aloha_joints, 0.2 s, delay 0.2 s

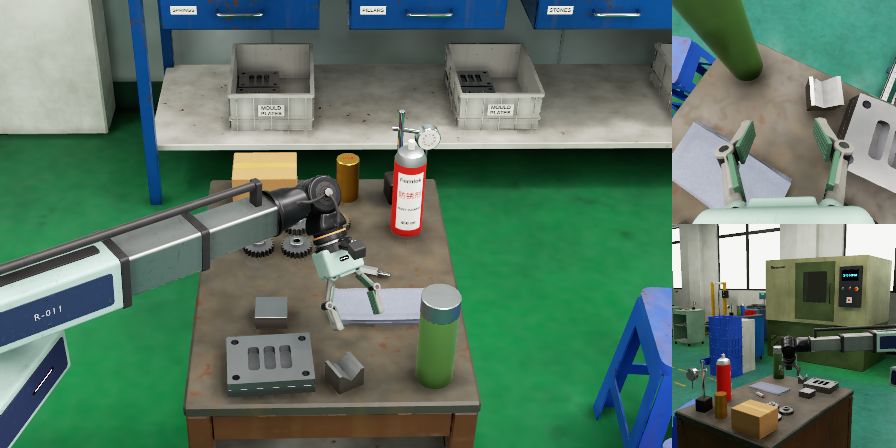R joints -54 87 128 124 -39 -91 -84, 577 479 71, 47 -41 -78, -66 -75 0, 74. Torso joints 578. Base. Camera 912 -866 1263, -22 78 -58, 96 28 1
[-0.940, 1.514, 0.128, 0.124, -0.678, -1.581, -1.466, 0.77, 0.578, 0.000, 0.000, 0.000]

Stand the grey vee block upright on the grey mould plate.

[-0.920, 1.529, 0.106, 0.102, -0.679, -1.580, -1.492, 0.77, 0.578, 0.000, 0.000, 0.000]
